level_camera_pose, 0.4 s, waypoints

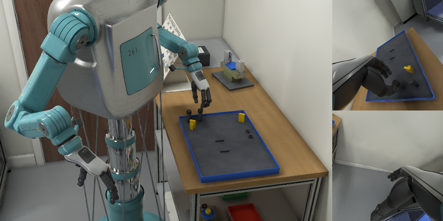R -195 795 892, 0 100 0, 86 0 -51, 96, tips 15 -12 123, 21 106 124, 4 106 125. L 136 926 1584, 1 100 0, -58 0 81, 34, tips 14 -22 125, 24 -71 126, 7 -71 125. Base. Camera 1888, 0 52 85, 100 1 0
R451699473500600500586500449096t500500500i500500500m500500500 L534732646501600500442500581034t500500500i500500500m500500500 B500500500

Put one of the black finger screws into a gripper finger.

L534740646500600500442500581034
